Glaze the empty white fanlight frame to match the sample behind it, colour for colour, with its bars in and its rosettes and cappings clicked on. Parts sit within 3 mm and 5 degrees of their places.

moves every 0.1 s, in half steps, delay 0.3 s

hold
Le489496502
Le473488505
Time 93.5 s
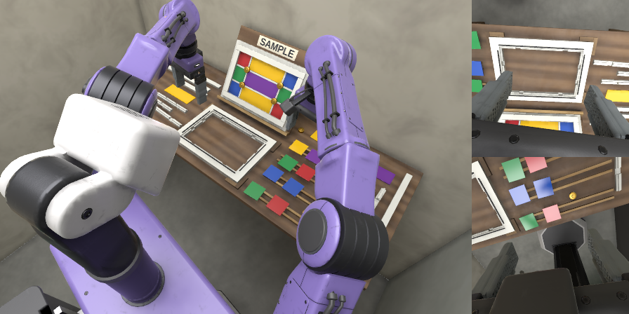C552 R547633372500600500568500427094e536591290 L470636419500600500432500573094e459574336

Le460484509
hold
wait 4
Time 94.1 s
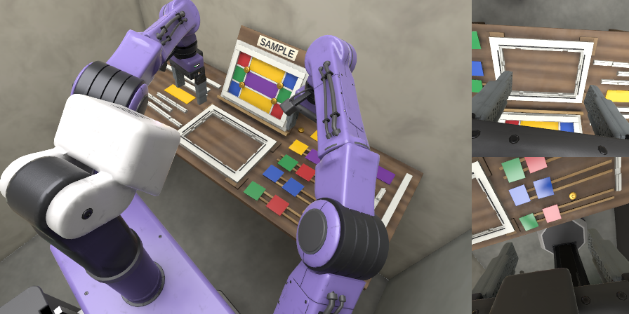C552 R547633372500600500568500427094e536591290 L470636419500600500432500573094e454572337

hold
hold
B500500503
B500500509
B500500519
B500500528
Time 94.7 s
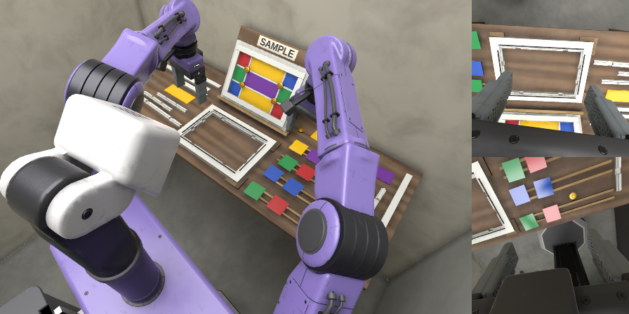C552 R547633372500600500568500427094e536591290 L470636419500600500432500573094e454572337

L496500501 B500500537
R496500501 B500500544
B500500552
B500500559
L498500500 B500500566
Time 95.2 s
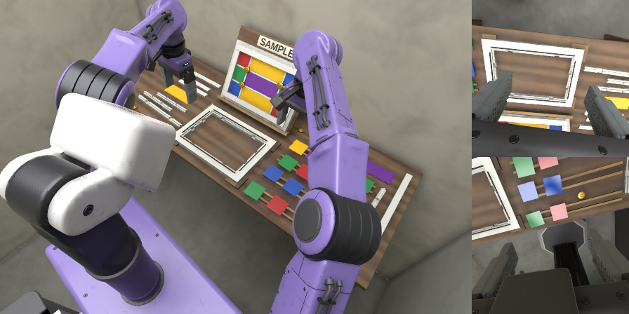C552 R539633380500600500574500433094e534591298 L458636420500600500426500567094e448572337

R498498502 L496500499 B500500571
B500500577
B500500581
R498500500 B500500585
B500500587
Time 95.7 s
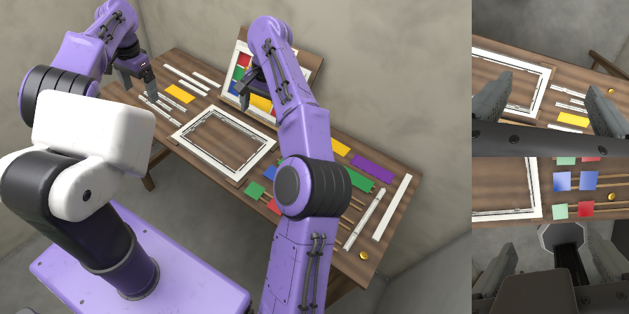C552 R514633395500600500587500450094e527591315 L426636417500600500413500550094e434571333

B500500590
B500500591
B500500592
B500500591
B500500590
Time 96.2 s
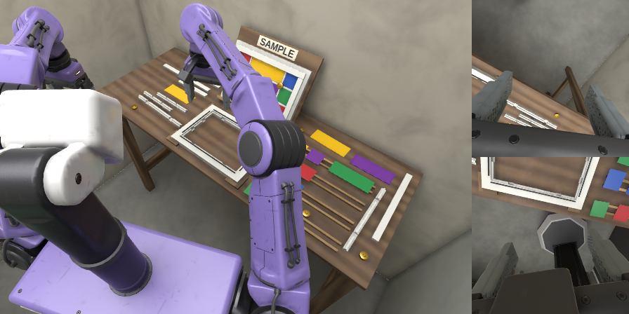C552 R472633407500600500598500481094e512591335 L382636399500600500402500519094e417571324

B500500587
B500500584
B500500580
B500500575
B500500569
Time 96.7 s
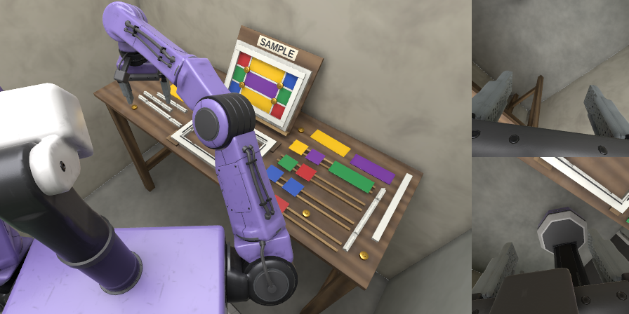C552 R435633406500600500600500509094e491591349 L350636374500600500400500491094e405571310

B500500563
B500500556
B500500549
R504500501 B500500541
L502498502 B500500533
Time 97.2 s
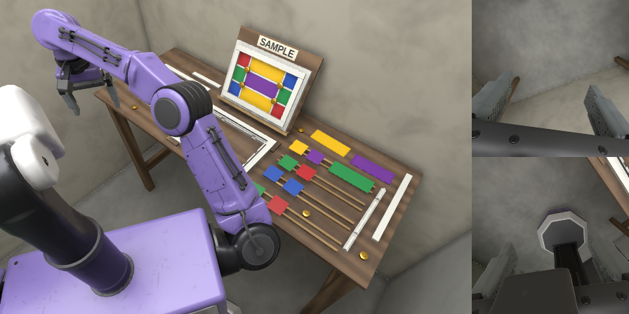C552 R404633397500600500594500533094e473591355 L330636345500600500405500467094e398571297

B500500524
L504500503 B500500515
R504498503 L503500505
B506500501
B517500499
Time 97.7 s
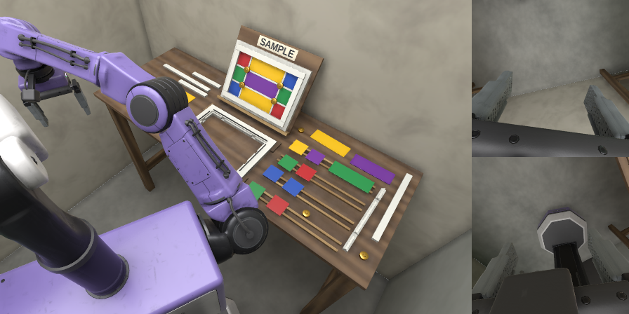C552 R389633390500600500590500544094e465591356 L322636329500600500410500456094e396571290

B532500499
B544500499
B554500499
B562500500
L500500500 B568500500
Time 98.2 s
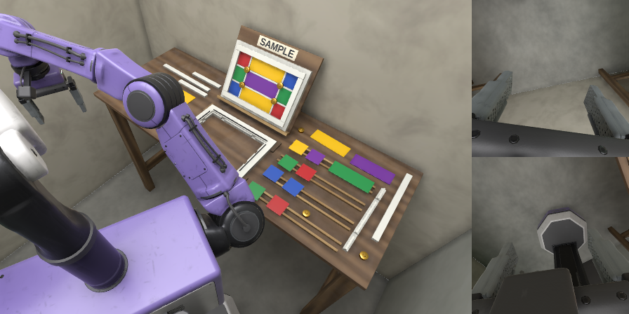C552 R385632398500600500590500544094e460591366 L318635338500600500410500456094e392571300

B571500500
B570500499
B567500499
B561500499
B554500499
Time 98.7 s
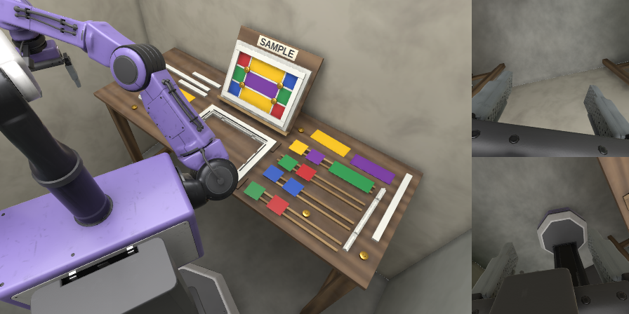C552 R370633429500600500590500544094e446591395 L303636368500600500410500456094e377571329

B543500500
B531500500
B517500500
B506500498
R503496492 B500500492
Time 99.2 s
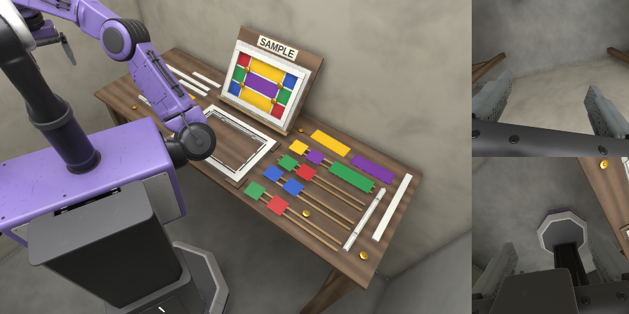C552 R360633451500600500590500544094e435591417 L292636390500600500410500456094e366572352

B499500483
B500500473
R501502506 L501502506 B500500464
R503502507 B500500455
L504500503 B500500447
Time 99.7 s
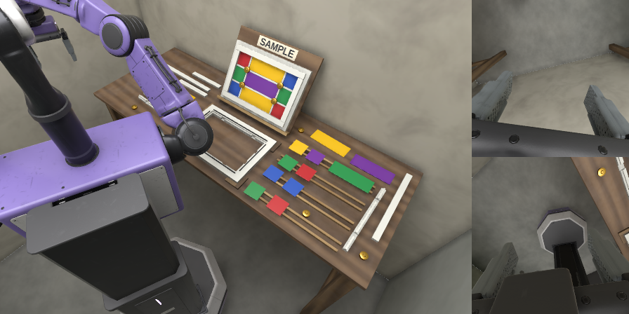C552 R362632454500600500591500542094e437591418 L293636395500600500409500459094e366571355

B500500439
L504498501 B500500433
B500500426
B500500421
R502500500 L502500502 B500500417
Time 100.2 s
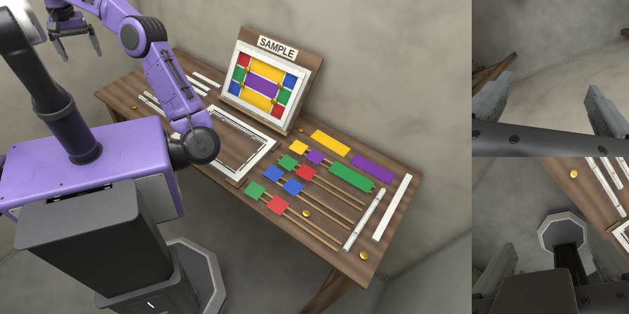C552 R383633464500600500597500525094e452591415 L305636418500600500403500475094e371572366

L502498500 B500500414
B500500411
R502500498 B500500409
B500500409
B500500410
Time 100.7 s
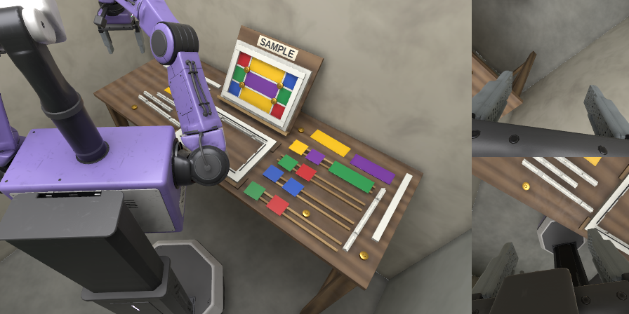C552 R420633471500600500600500497094e473591404 L332636449500600500400500503094e381572381

B500500412
B500500415
B500500418
B500500423
B500500429
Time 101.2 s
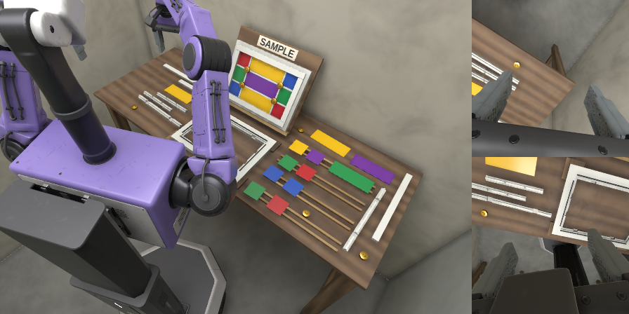C552 R461633466500600500594500467094e491590386 L371636472500600500406500533094e396572393

B500500435
B500500442
R498498500 B500500450
R498498502 L498500500 B500500459
L496500499 B500500468
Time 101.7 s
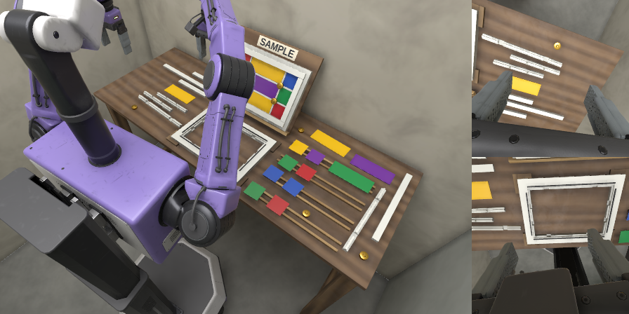C552 R492633453500600500583500445094e501590369 L406636481500600500417500556094e410572398

R496500501 B500500477
B500500486
R496500501 L496500499
R498500502
hold
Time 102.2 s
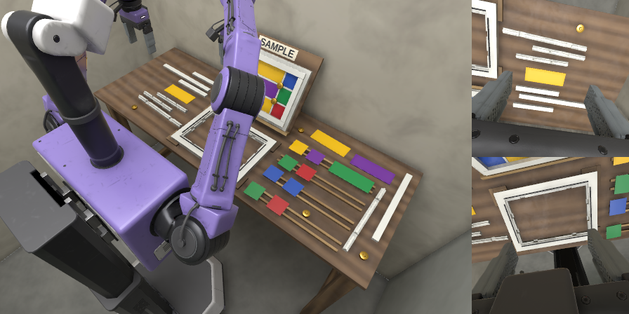C552 R505633444500600500576500435094e503591361 L423636482500600500424500566094e416572399

hold
hold
hold
R517508485500500500497 L500510498500492500497
R534518470 L498522498500482500491
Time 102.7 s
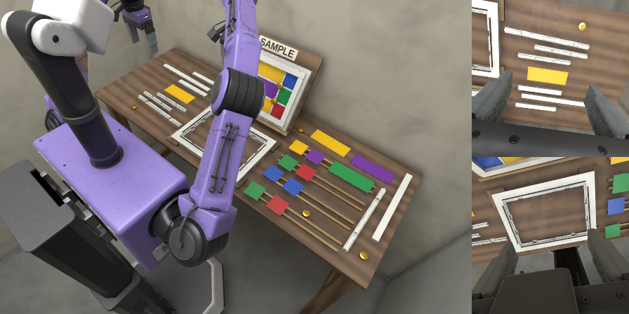C552 R505633444500600500576500435094e503591361 L423636482500600500425500566094e416571399

R561532446500500500495 L496538497500468500500
R583542428500500500489 L497548495500458500493
R597550414 L497556493500450500500
R605554408500500500495e576478410 L497560493500446500494
R605556406e578488411 L497564495500446500500
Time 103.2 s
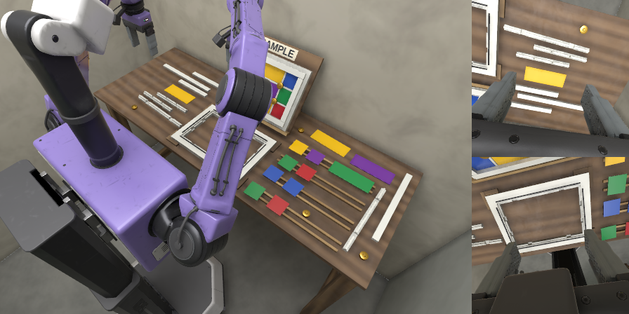C552 R512636439500600500576500434080e509587355 L423640482500600500417500556078e418572399

R607556406500500500494 L495564495500444500494e517508507
R607556406 L495566495500444500500e513508508
R607556404498500500495 L495566495502444500493e512508510
R607558404 L495564495502444500500e506506513
R607556404498500500494 L497564495502446500494e505504515
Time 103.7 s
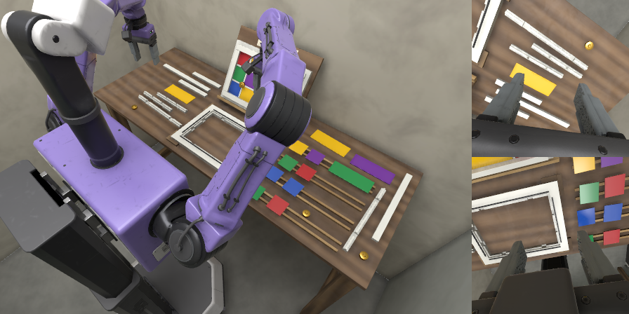C552 R531646422500600501575500434069e522584339 L422652481500600500403500524066e422574401

R607556404 L497564495500444500500
R607556404500500500495 L495566495500444500494e511508518
R607558404 L495566495500444500500e509508520
R609558404500500500494 L495564495500444500494e500506524
R607558404 L495564493500446500500e502506525
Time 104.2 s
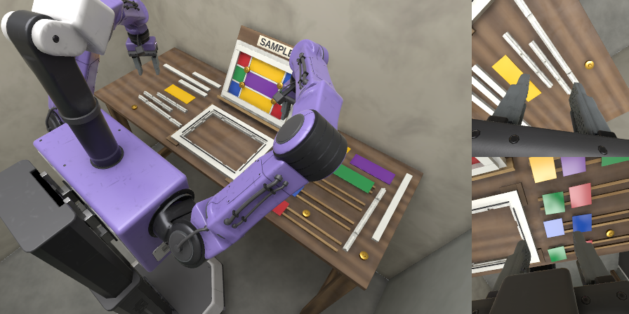C552 R551657404500600500576500434053e533587324 L421664480500600500401500489047e424576403

R607558404498500500494 L495564495500446500493
R607558406 L495566493500444500500
R607558406498502500495e533550441 L495566495500444500495e507512528
R609558404 L495562495500446500500e505512527
R609558404498502500494 L495558495502450500497e505512527
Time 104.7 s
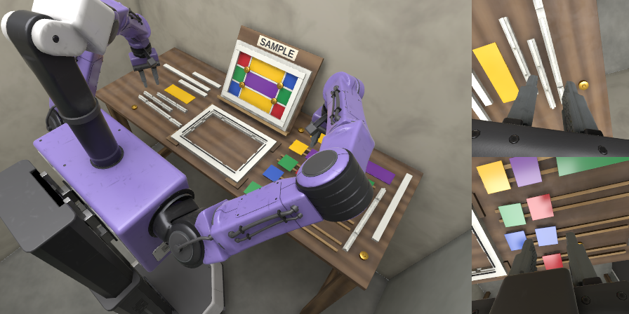C552 R573669385500600500576500435036e541595311 L420677479500600500412500452029e425577408

R609558404 L497550495502456500500
R607558404500500498496 L497540495502464500500
R603556407 L498528498500476500500
R598552412500500498497
R583544424e515540483
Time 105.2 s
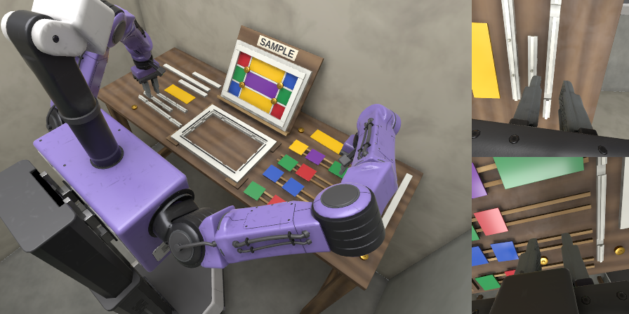C552 R591678370499600500575501434026e547604302 L420686479500600500429500429026e427580413

R568536439e514536490
R544522459e509524494
R524512478e505514497
Re502506498
hold
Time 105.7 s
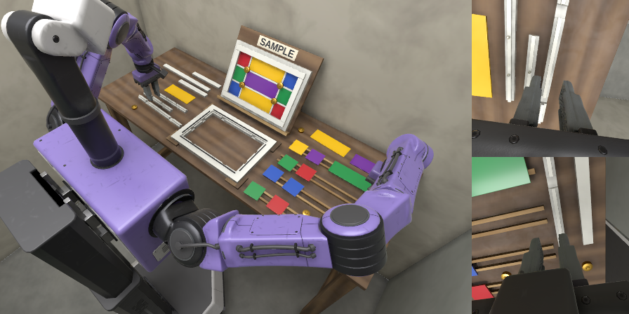C552 R607686356500600500575501434023e550612298 L420688478500600500433500425026e427581414

hold
hold
L507518495500500500497
L514538490
L516556489
L514564490
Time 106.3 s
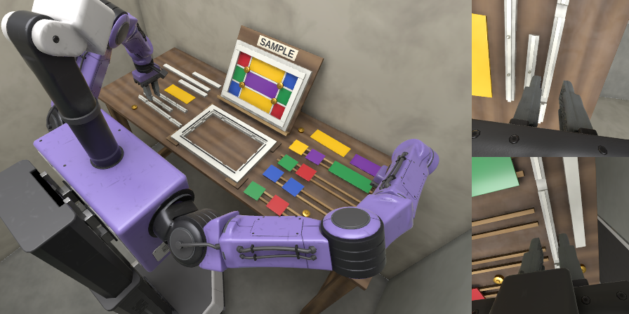C552 R608687355500600500575500434023e550612298 L420689478500600500433500426023e427581414

L509564494
L505558497
L502550498
L500540500
L500532500
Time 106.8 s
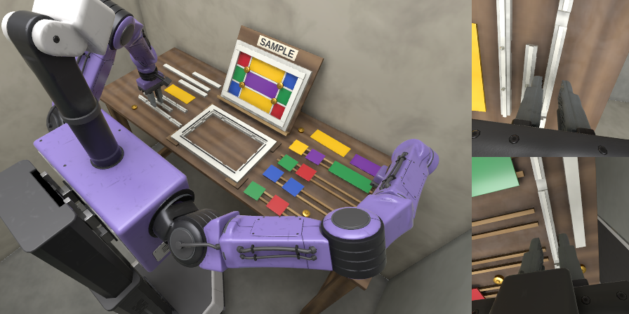C552 R608687355500600500575500434023e550612298 L422699477500600500433500425023e429584419

L500522500
L500514500
L500508500502500500477
hold
L498502498
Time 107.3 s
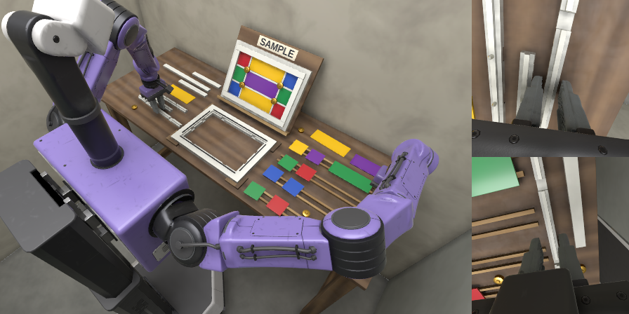C552 R608687355500600500575500434023e550612298 L422705477500600500433500426023e430587423

L498502498500500500500
hold
hold
hold
L498482500
L503462496
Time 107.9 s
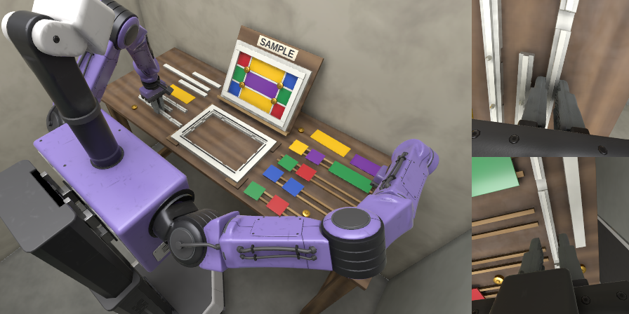C552 R608687355500600500575500434023e550612298 L422706477500600500433500425015e429586423

L525438488e493470450
L552424473498500502500e485460436
L588430455497498504500e484460432
L613446442497498506500e487468441
L632468433497498506500e492478454
L641482431495498505500e497488471
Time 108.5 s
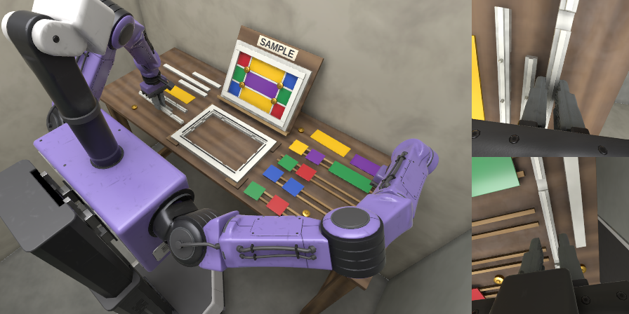C552 R608687355500600500575500434023e550612298 L428696474500600500433500425015e428581415

L646492427495498505500e501496486
L646496425e506504499
L648498426495498503500e510510510
L648500426495498503500e515516519
L648502426495496503500e521524528
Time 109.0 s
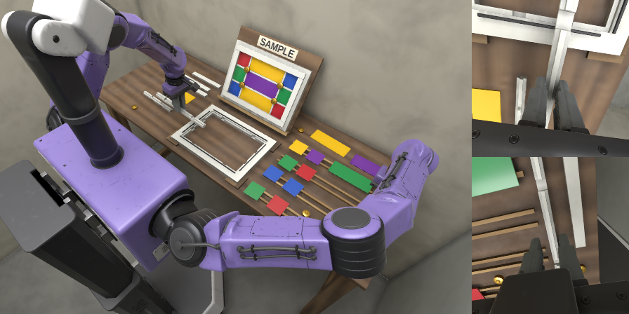C552 R608687355500600500575500434023e550612298 L453692461495600497435495425015e428579409

L646504425495498503500e528532536
L643508429495496503500e535540541
L634516433497498504500e541550544
L610528445e542552536
L581536458498498502500e537550531
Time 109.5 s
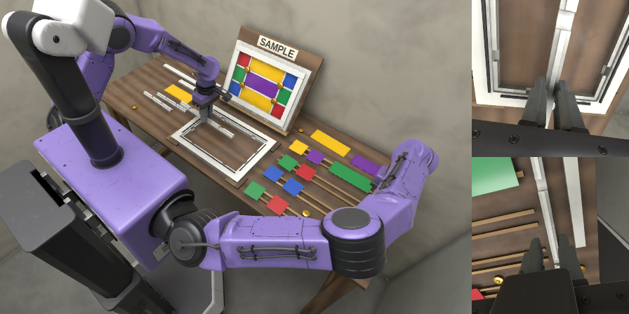C552 R608687355500600500575500434023e550612298 L480693448492600495436491424015e432584413

L549530475e527536521
hold
hold
L502502498
hold
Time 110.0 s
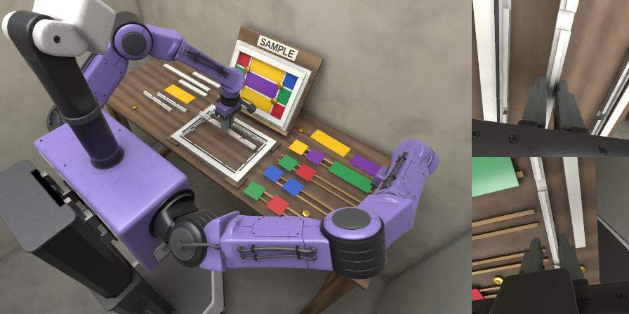C552 R608687355500600500575500434023e550612298 L495698440490599493437489423015e439592419

hold
R493518495500500500497 L500508500
R488536488 L502514500
R484556485 L502520500
R488564488500500502500 L502522498
R492564490 L503518496
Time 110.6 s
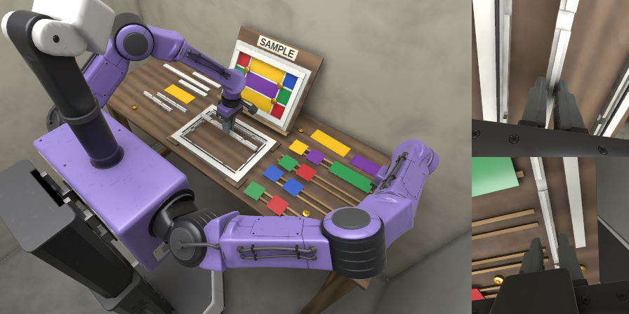C552 R607689355500600500575500434020e550613297 L496699440491599493437489423015e439592419

R495558495 L505512495e502510513
R496550497 L505510497496500497500e496508522
R498540500 L503508496e491508529
R500532500 L500508498495500495500e491506525
R500524500 L500506502
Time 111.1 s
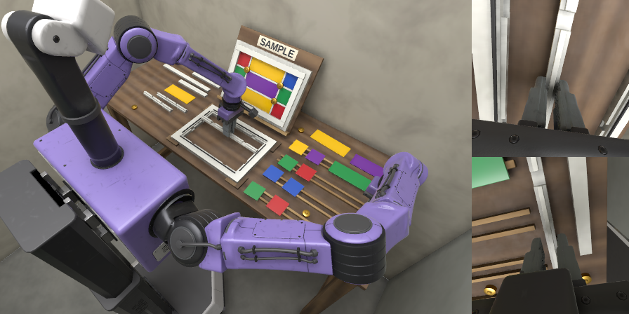C552 R606699353499600500575500434020e551616297 L496702440491599493437489423015e440594420

L501506504
R500506500500500498480 L505504507500500500500
L505506507505500497500
L503510507507500493500
R500502502 L504512503512498490500
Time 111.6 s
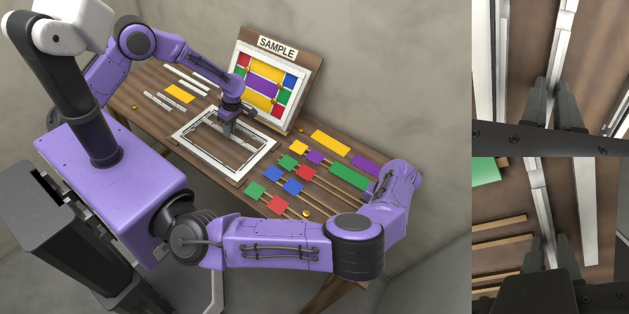C552 R606704353499600500575500434016e552617298 L496703440493599491437488424015e439595423

L502512500514500488500
L502510500512500490500
R500500502500500500500 L502510500509500494500
hold
hold
